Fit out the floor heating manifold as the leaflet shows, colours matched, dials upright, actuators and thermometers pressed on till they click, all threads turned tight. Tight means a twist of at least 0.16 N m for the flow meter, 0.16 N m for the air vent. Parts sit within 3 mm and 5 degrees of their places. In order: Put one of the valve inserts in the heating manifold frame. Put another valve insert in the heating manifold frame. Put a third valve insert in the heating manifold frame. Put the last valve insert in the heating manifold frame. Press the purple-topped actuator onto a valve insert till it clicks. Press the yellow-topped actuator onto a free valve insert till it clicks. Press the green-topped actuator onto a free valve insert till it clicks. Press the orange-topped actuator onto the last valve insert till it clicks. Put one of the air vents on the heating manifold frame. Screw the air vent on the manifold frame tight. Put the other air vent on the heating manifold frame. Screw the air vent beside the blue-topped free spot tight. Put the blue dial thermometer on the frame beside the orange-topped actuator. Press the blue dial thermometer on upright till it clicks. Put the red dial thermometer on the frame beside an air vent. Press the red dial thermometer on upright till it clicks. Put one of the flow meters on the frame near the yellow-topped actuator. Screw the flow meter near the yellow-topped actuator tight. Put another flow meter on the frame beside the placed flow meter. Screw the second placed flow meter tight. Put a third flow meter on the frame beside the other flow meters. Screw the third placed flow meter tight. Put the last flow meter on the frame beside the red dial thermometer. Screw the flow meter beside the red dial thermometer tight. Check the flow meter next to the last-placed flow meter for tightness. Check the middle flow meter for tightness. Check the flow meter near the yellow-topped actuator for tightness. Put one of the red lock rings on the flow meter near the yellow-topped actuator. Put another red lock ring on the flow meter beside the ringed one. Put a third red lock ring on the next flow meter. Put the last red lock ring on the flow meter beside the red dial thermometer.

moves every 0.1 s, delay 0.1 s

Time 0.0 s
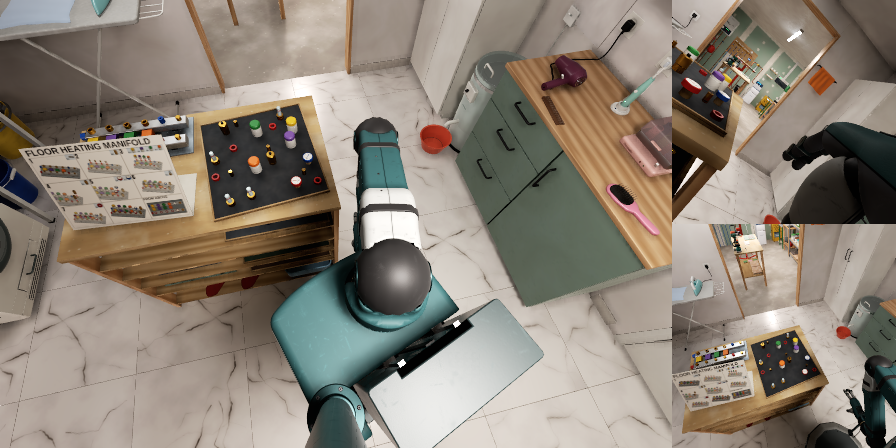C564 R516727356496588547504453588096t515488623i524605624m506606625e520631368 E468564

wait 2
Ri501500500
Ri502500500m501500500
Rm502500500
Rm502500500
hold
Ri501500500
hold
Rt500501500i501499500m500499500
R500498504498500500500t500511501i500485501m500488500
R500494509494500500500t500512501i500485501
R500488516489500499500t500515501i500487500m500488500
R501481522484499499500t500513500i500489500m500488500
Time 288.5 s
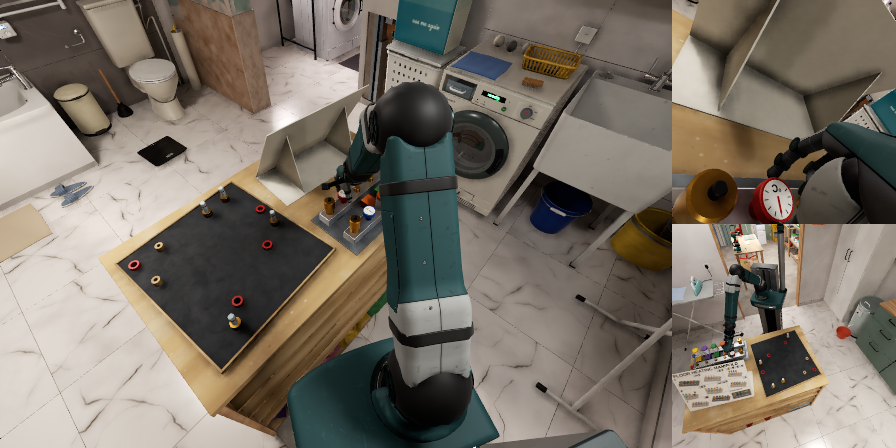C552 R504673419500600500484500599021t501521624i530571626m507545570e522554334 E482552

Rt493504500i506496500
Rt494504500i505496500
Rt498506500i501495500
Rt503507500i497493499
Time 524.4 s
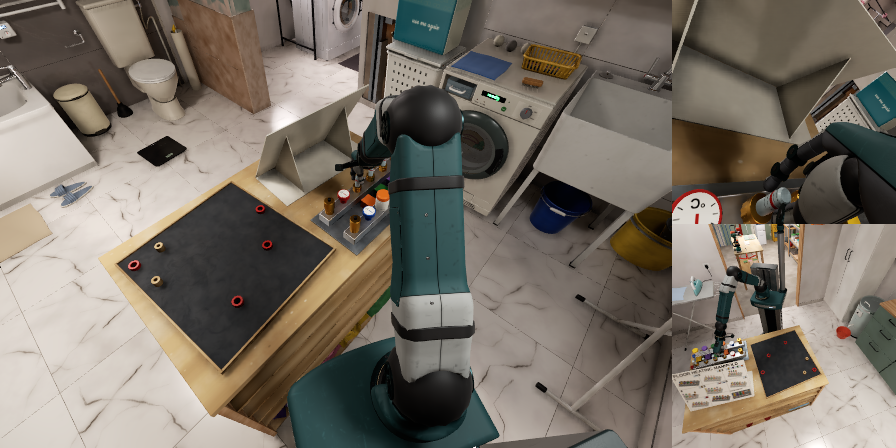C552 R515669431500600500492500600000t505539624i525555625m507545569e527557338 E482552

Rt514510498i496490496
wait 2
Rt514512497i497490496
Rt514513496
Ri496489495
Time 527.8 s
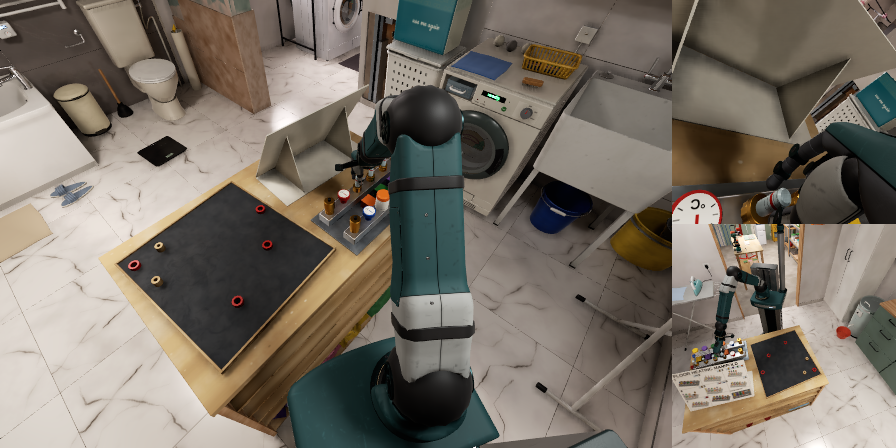C552 R515669431500600500492500600004t505534624i526561625m507545569e527557337 E482552

Rt497503500i503498500
Rt501505500i500495499
Rt507510499i496490497
Rt512514497i493485495
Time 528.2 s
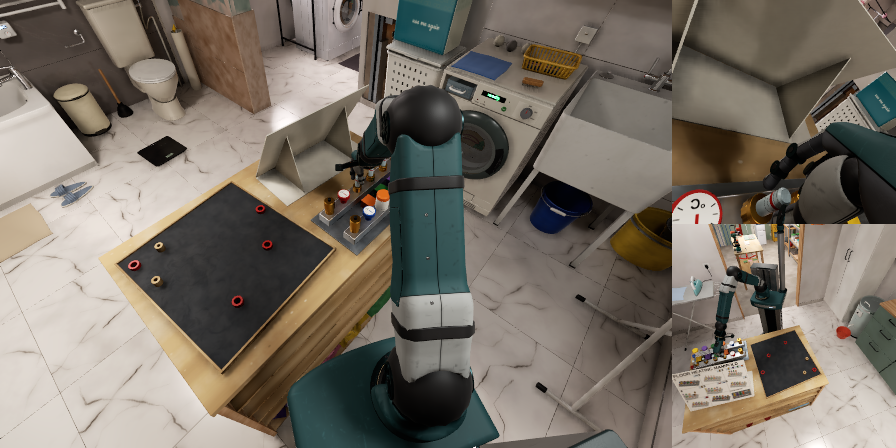C552 R515669431500600500492500600000t504538624i527556624m507545569e527557338 E482552

Rt515511498i494489496
Ri496491497
hold
Ri498492497
Ri498491497
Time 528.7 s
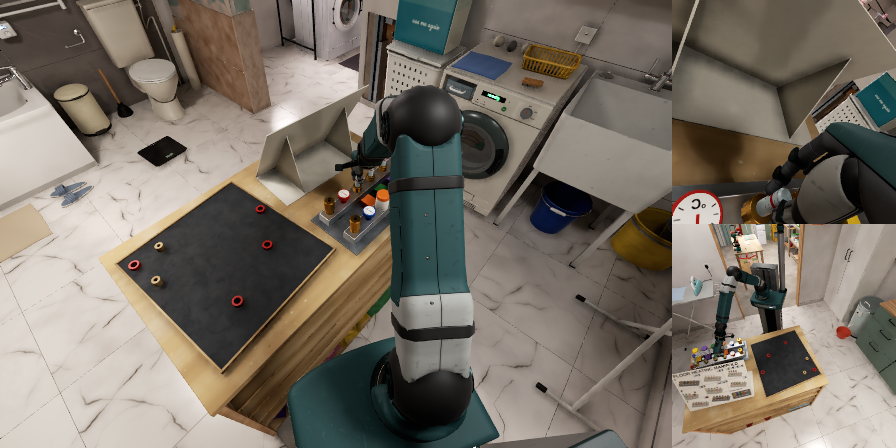C552 R515669431500600500491500600000t506538625i523555625m507545569e526557338 E482552

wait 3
Ri497491496
Rt510515496i497487495
Rt507510497i499492496
Rt500502499i502501499
Rt497498500i504505500
Rt499497500i502506501
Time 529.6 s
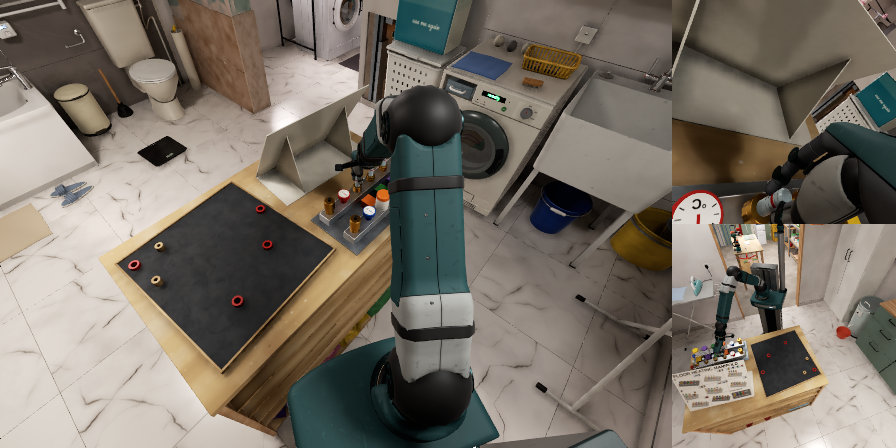C552 R515669431500600500492500600000t505537624i524555624m507545569e526557338 E482552

Rt504495500i498507501
Rt509495500i493506500
Rt510495500i490504500
Rt499501500i501499500
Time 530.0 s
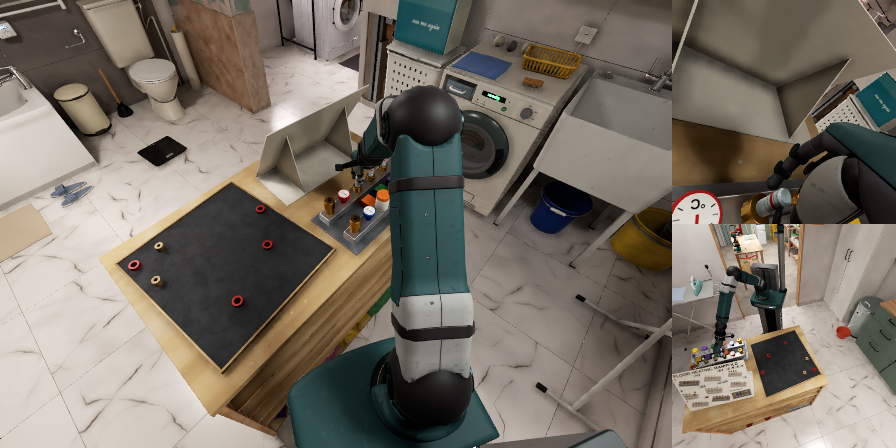C552 R515669431500600500492500600008t511532624i520564625m507545569e527557338 E482552

Rt501499500i497500500m500499503
Rt503499500i497500500m499499505
Ri495501500
Rt503494500i497505500
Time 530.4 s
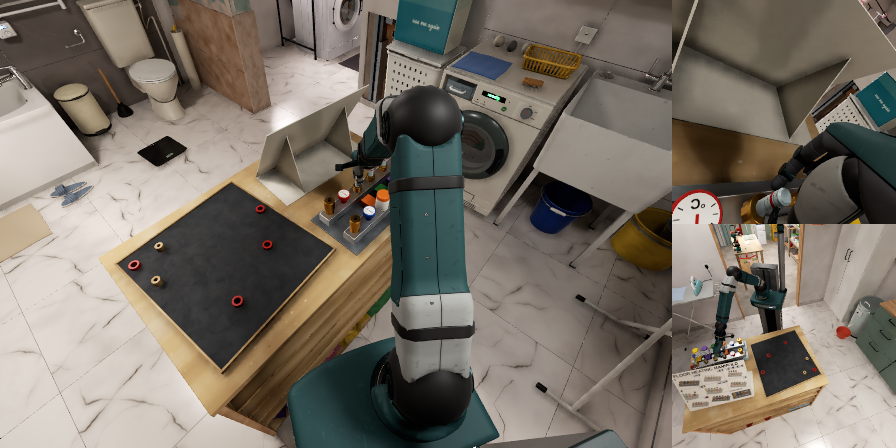C552 R515669431500600500492500600008t513531625i517564625m506544573e527557338 E482552

hold
hold
hold
hold
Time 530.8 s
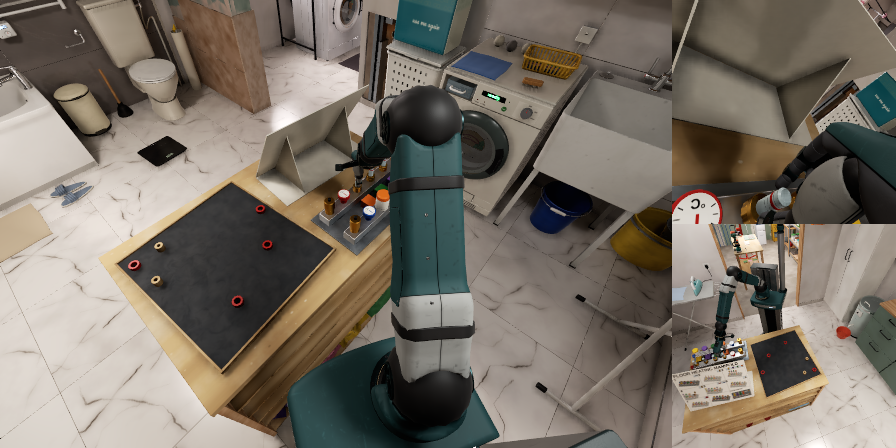C552 R515669431500600500492500600015t515526625i515568625m506544574e527557338 E482552

hold
R500494500
R500483500
R500476500
R500476500
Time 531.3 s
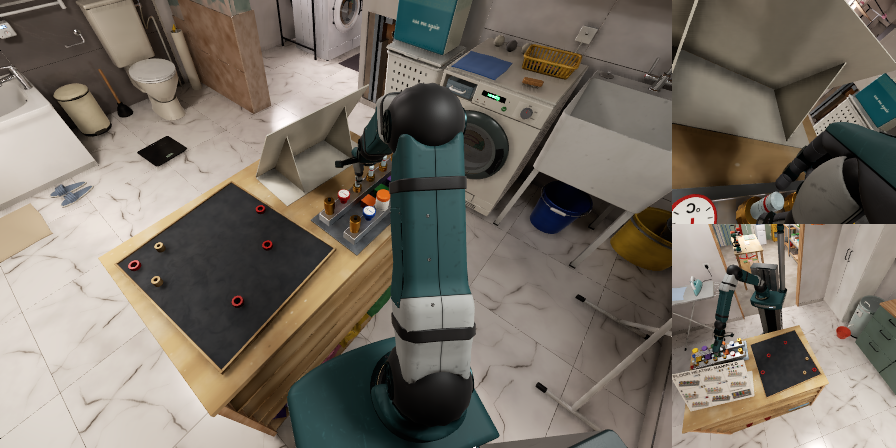C552 R515663431500600500492500600015t515526625i515568625m506544574e527554335 E482552

R500484500
R500492500
hold
hold
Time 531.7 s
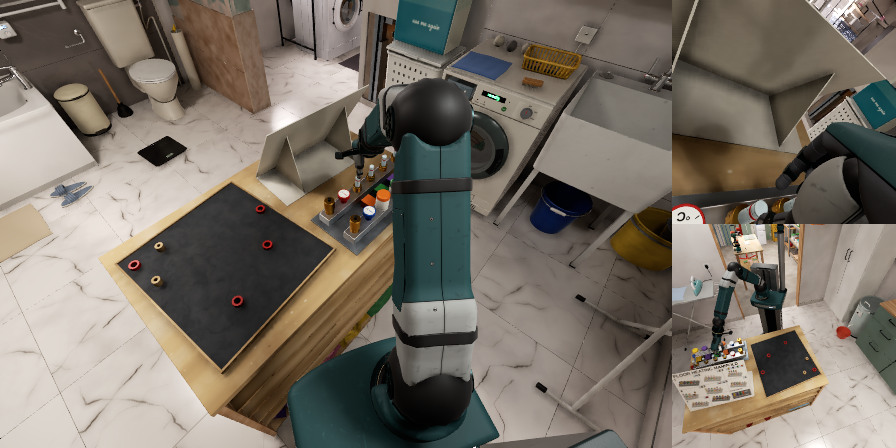C552 R515659431500600500492500600016t515525624i515569625m506544574e527552333 E482552

hold
Rt500498500i500503500m500499501
Rt500490501i500512502m500500512
Rt500476502i503523502m499516537
Rt501468499i507531499m498540547
Rt501472497i505523498m499555537
Ri506515497m502549517
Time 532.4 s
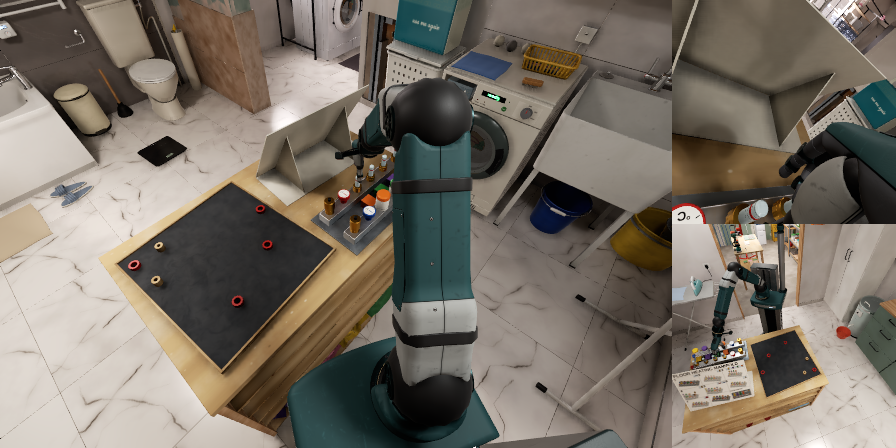C552 R515659431500600500492500600077t515496625i521599626m504577622e527552333 E482552

Rt500492498m502529503
hold
hold
R500501500500496497500t500506501i500497501m500497500
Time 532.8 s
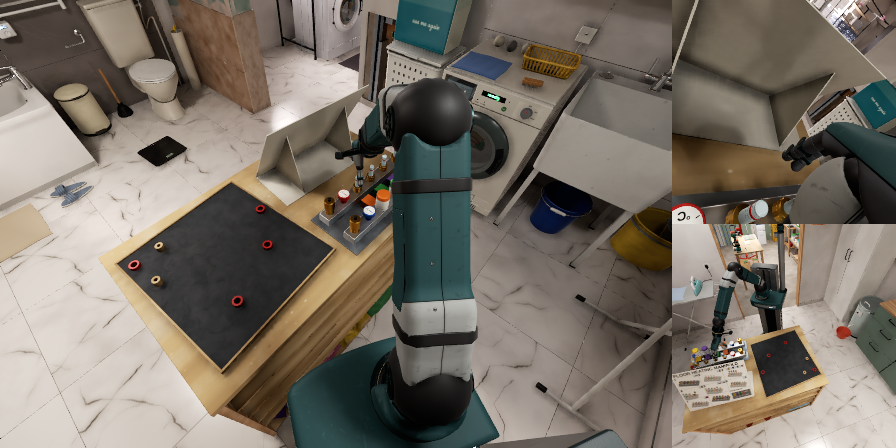C552 R515659431500600500492500600096t515488623i524605624m506605626e527552333 E482552

R500503500500492495500t500516502i500488501m500488500
R499503500501489492500t500516501
R499503500502487491500t500512500i500489500m500489500
R498503499502486490500t500510500i500491500m500488500
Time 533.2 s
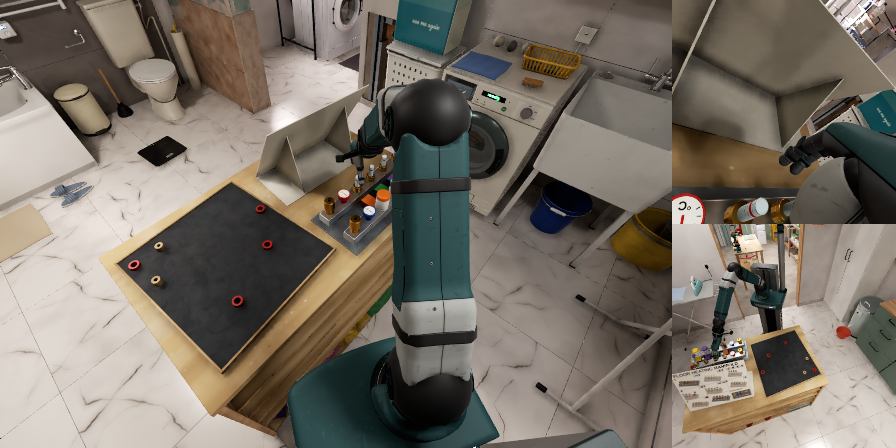C552 R515660431508600502480500598076t515503625i524594626m506595625e526553333 E482552

R499503499503485490500t500513500i500489500m500488500
R499503499504485489500t500512500i500490500m500488500
R499503498504486490500t500504500i500490500m500490500
R499503499503489492500t500502500i500496500m500495500
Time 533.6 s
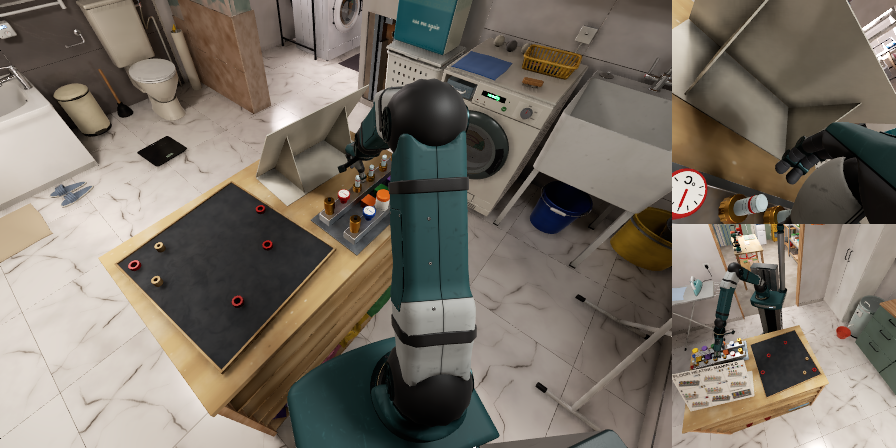C552 R515661431522597510460500592050t515516625i524582626m506581626e526553333 E482552

R499504499503492494500t500502500i500495500m500496500
hold
R500501500501498499500i500497499m500498499
Rt500507499i500495499m500495499
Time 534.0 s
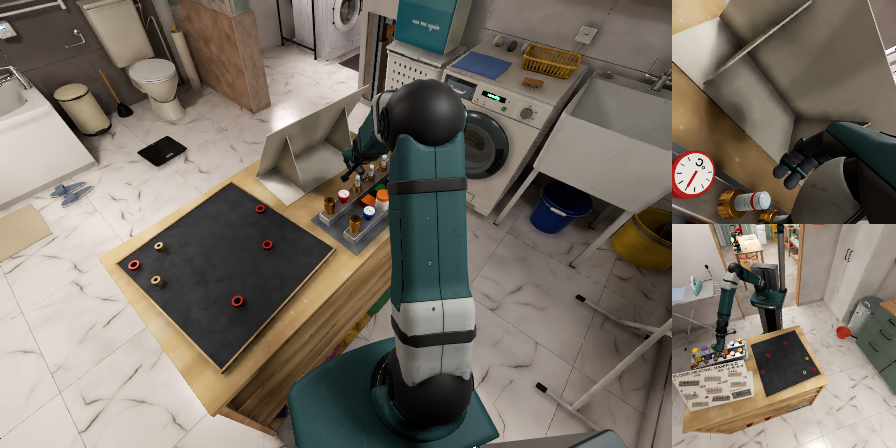C552 R515662431528595516451500587043t515518625i524576626m506576625e525553333 E482552

R500500500t500501500i500499500m501500500
R500501500i500501500m500501500
R500508500
R500517500m500501500
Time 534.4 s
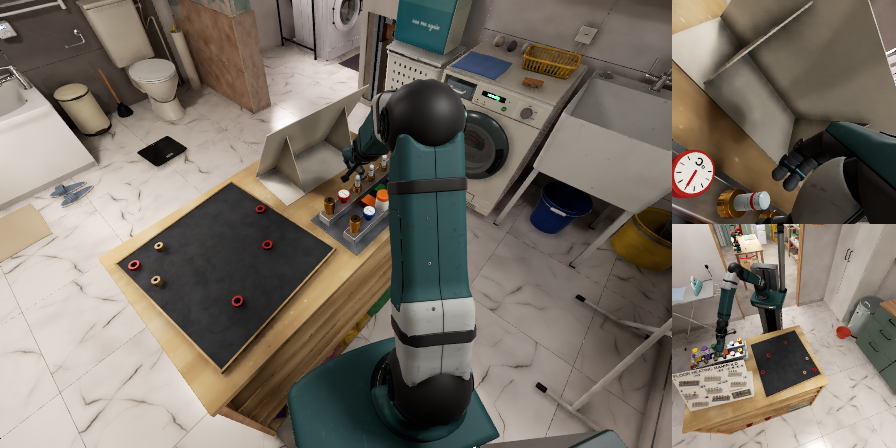C552 R515663431528595516451500587041t515519625i524575625m506575625e525554334 E482552

R500526500
R500530500
R500527500500500500500
R500520500
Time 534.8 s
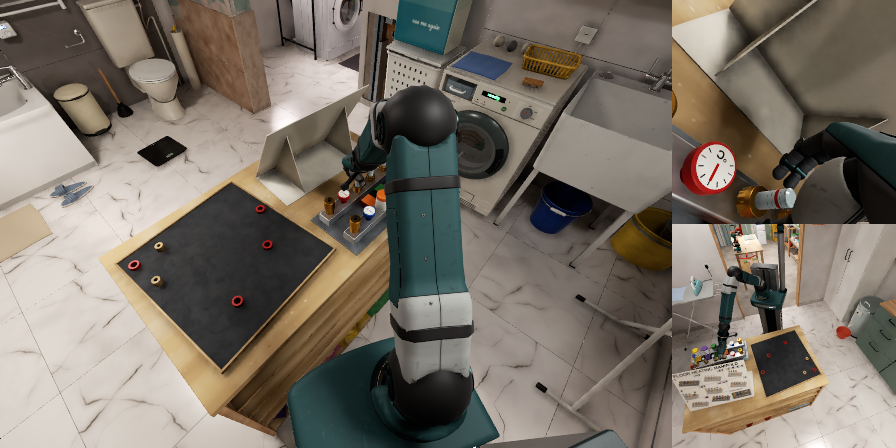C552 R515673431528595515451500587041t515519625i524575625m506575625e525559339 E482552

R500511500
hold
hold
hold
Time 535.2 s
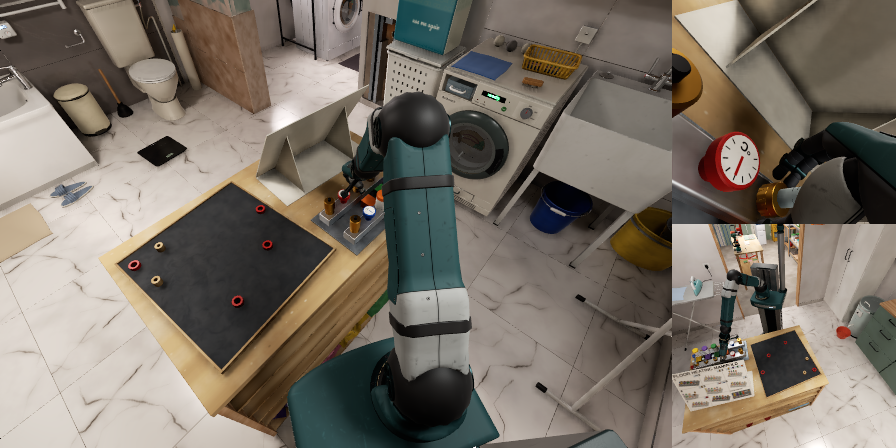C552 R515677431528595516451500587041t515519625i524575625m506575625e524561341 E482552

Rt500506500i500496500m500495500
hold
Ri500496500
Rt500505500i500496500m500495500
Rt500505500i500496500m500495500
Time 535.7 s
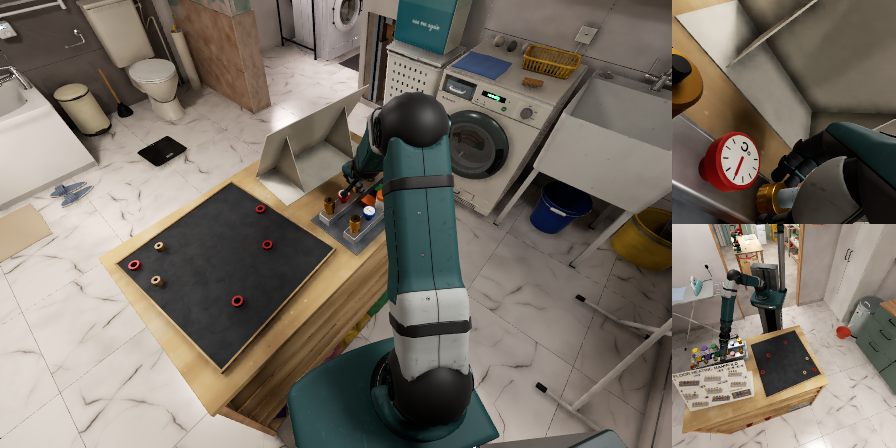C552 R515677431528595516451500587029t515526625i524570625m506569625e524561341 E482552

Ri500496500
Rt500500499i500496500m500495500
Ri500496500m500501500
Rt501515496i499495499m500494498
Rt503529490i498489496m499488494
Rt504534487i498486495m499485493
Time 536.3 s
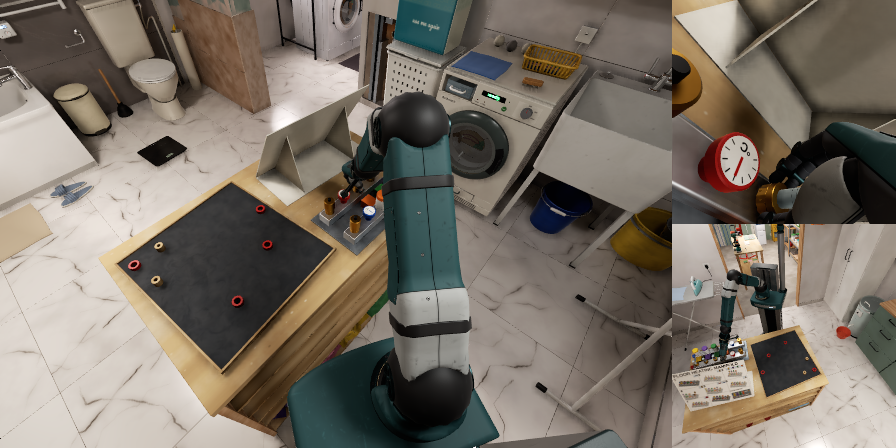C552 R515677431528595515451500587023t515528624i524567625m506566625e524561341 E482552

Ri498485495
R500499500499503502500t504532487
R500499501497507505500t505535484i498483494m500484493
R501499501496510507500t505536484
